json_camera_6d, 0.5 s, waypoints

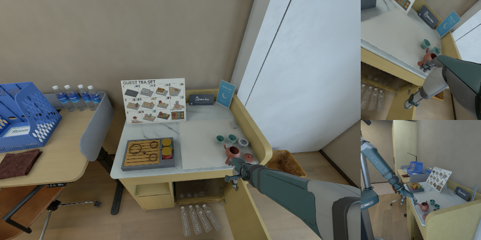R 252 261 644, -1 76 65, 17 -64 75, 95, tips 15 -8 124, 24 102 126, 6 102 125. Base. Head 60 45. Camera 695, 0 -71 -70
{"arm": {"position": [0.252, 0.261, 0.644], "rotation": [-0.985, -0.123, 0.122, 0.173, -0.642, 0.747], "gripper": 0.095, "thumb": [0.015, -0.008, 0.124], "index": [0.024, 0.102, 0.126], "middle": [0.006, 0.102, 0.125]}, "base": [0.000, 0.000, 0.000], "head": [1.049, 0.779]}

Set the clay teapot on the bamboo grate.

{"arm": {"position": [0.258, 0.234, 0.635], "rotation": [-0.985, -0.124, 0.122, 0.173, -0.648, 0.742], "gripper": 0.090, "thumb": [0.015, -0.003, 0.125], "index": [0.024, 0.100, 0.126], "middle": [0.006, 0.099, 0.125]}, "base": [0.000, 0.000, 0.000], "head": [1.047, 0.779]}
